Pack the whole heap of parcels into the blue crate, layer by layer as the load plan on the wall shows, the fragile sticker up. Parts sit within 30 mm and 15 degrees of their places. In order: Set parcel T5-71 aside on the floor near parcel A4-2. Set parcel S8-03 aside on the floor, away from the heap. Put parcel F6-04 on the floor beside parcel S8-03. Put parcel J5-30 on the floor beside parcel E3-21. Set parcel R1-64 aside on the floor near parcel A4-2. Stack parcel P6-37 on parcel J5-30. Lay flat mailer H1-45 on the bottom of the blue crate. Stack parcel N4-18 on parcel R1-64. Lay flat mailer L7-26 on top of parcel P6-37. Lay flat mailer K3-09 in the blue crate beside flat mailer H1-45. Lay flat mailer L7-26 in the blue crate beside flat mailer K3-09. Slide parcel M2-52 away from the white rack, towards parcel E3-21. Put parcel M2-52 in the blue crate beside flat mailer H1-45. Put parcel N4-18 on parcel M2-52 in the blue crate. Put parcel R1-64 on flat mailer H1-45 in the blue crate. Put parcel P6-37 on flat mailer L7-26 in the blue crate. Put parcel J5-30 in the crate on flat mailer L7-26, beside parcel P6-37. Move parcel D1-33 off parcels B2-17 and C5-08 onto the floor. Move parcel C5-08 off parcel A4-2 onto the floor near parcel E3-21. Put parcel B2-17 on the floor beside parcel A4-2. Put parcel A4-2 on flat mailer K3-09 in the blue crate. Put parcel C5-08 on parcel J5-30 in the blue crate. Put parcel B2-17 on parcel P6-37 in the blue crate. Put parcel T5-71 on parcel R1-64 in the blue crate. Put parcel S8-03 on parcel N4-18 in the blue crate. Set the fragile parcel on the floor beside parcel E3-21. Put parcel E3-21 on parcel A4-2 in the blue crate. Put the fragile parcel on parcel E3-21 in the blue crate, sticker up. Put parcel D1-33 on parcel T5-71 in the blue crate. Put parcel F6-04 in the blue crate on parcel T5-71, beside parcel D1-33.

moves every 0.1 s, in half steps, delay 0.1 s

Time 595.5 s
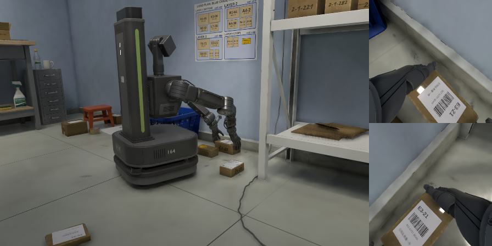C513 R582645730472564572570564469024t558574573i526607593m504614599r483607594l462591581e558564644 L570645744568564465522436427024t557426573i526392593m504386599r483393594l462408581e489556758

R494440506r501497503e520458489 L504440494i500506503l501505503
R494416506i500494503r501496503l501495503 L504414494m501503502r501504503l501506503
R494394506i500494504m501497502l501494504 L504394494i500506504r501505503l501506504
R493380504i500494504 L506380492i500506504m501503502l501506504
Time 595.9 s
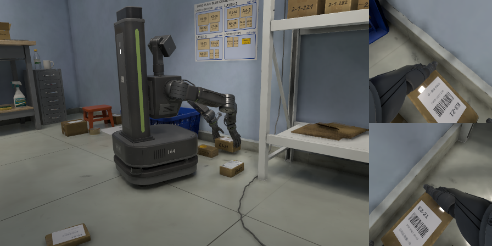C513 R583638730473564572570564469023t558574573i526607593m504613599r483607595l462591582e561559642 L570638744568564465522436427024t558426573i526393593m505387600r483393595l462409582e488551760

R491374505i500494504m500497502r501496503l501494504 L506374492i500507504m500503502l501506504
R491372505503498501500i499493504m500497502r501496503l502494504 L506370492m500503502r500504503l501507504
R492368507r501495503l502493504 L506368492r500505503e478424516
R492362507m500497502 L506364492497502497500i499507504e480420511
